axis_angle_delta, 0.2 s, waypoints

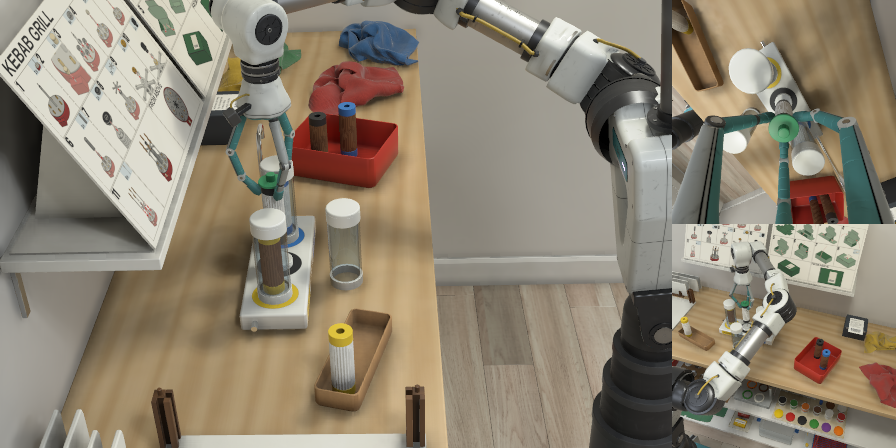R 633 -87 190, 0 0 -100, 52 -85 1, 30, tips 0 -22 198, 18 11 199, -19 11 199. Base. Camera 401 1331 1042, 8 -84 -54, -100 -6 -5

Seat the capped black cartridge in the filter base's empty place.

position: 0.0 0.0 -0.4; rotation: 0.15 0.22 -0.96 0.5; gripper: 1.5; thumb: 0.0 0.9 -0.2; index: -1.3 -0.7 -0.4; middle: 1.3 -0.6 -0.4
base: 0.0 0.0 0.0
